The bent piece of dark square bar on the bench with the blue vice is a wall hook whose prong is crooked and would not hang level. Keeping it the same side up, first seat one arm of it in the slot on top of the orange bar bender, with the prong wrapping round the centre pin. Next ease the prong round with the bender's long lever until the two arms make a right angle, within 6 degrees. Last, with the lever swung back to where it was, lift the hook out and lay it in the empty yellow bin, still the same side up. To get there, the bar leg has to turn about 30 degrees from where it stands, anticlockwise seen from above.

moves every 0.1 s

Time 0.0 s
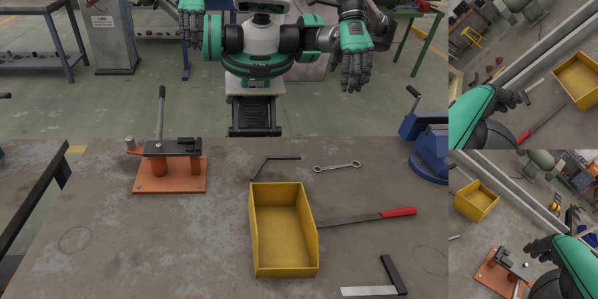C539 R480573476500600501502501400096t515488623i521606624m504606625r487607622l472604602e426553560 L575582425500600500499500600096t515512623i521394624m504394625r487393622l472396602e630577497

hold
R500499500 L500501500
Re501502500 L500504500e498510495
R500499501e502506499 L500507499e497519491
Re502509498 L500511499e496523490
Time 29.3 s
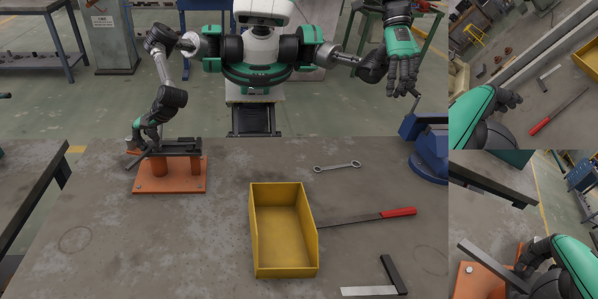C539 R441639422500600501410500543025t515527625i524567625m506567625r490540566l479540559e446581494 L604585425500600500499500600096t515512623i521394624m504394625r487393622l472396602e633603492

R498480496
R499476499
R500477500
R500481501
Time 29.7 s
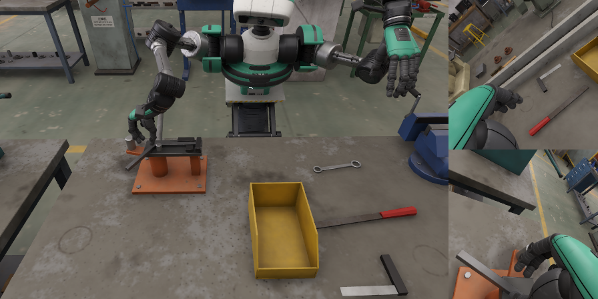C539 R440630421500600500410500543025t515527625i524567625m506568625r490540566l479540559e448579494 L605585425500600500499500600096t515512623i521394624m504394625r487393622l472396602e633603492

R500488500
hold
hold
R500500501
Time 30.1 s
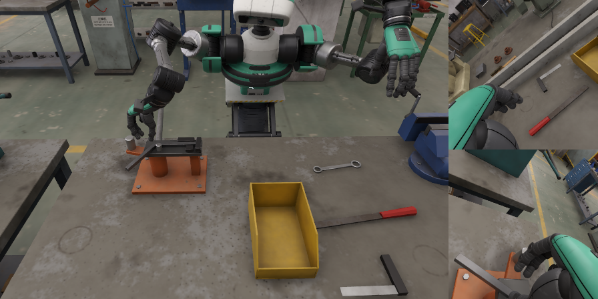C539 R440627421500600500410500543025t515527625i524567625m506568625r490540566l479540559e449578494 L605585425500600500499500600096t515512623i521394624m504394625r487393622l472396602e633603492

hold
R500500501 L500498501
R500501500e501498500 L500495501e496499498
Re502495500 L500490502e493496498
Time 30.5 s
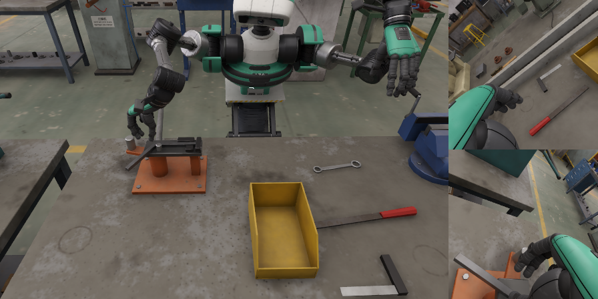C539 R440628421500600501410500543025t515527625i524567625m506568625r490540566l479540559e449578494 L605584425500600500499500600096t515512623i521394624m504394625r487393622l472396602e632603492

R500501500e503492500 L500485502e492491499
Re503491500 L500483502e492487500
R500500501e503491499 L499483501e492486501
Re503490500 L500483499e493485502
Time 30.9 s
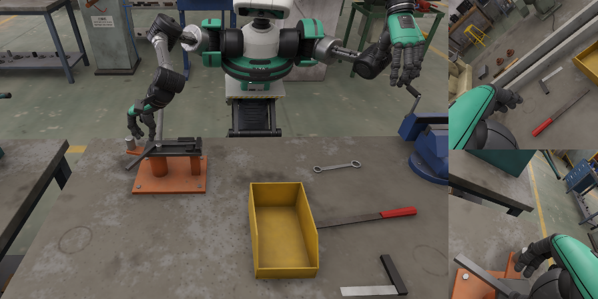C539 R440627421500600501410500543025t515527625i524567625m506568625r490540566l479540559e450574494 L605577426499600500499500600096t515512623i521394624m504394625r487393622l472396602e629597492

R500500500e503491500 L500486499e494486502
R500500500e503492500 L500490499e496490502
Re502494500 L500494499e497494502
L500499499
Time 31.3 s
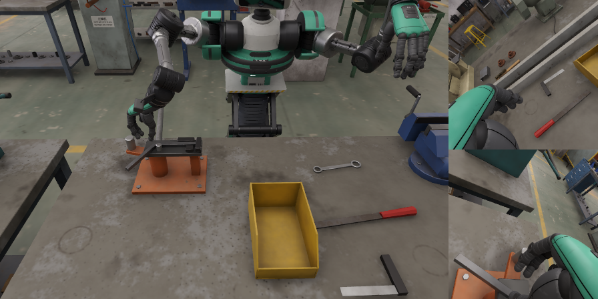C539 R440627421500600501410500543025t515527625i524567625m506568625r490540566l479540559e451571494 L604573425500600500499500600096t515512623i521394624m504394625r487393622l472396602e627592492

L500500499
hold
hold
hold
